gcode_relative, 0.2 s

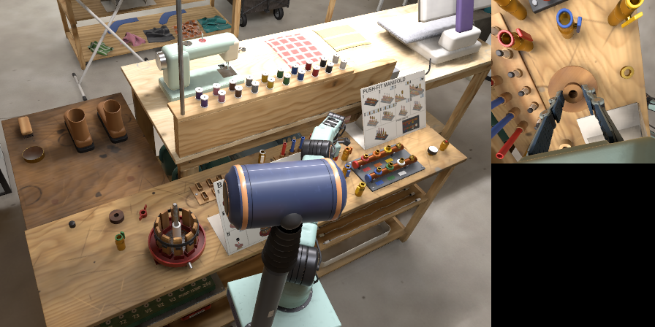R 570 -417 70, 0 0 -100, -99 -11 0, 43. Base. Camera -443 394 1378, 63 -28 -72, -33 -94 8

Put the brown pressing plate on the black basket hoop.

G91 G1 X0.6 Y-0.5 Z41.6 A0.0 B0.0 C0.0 S32.1
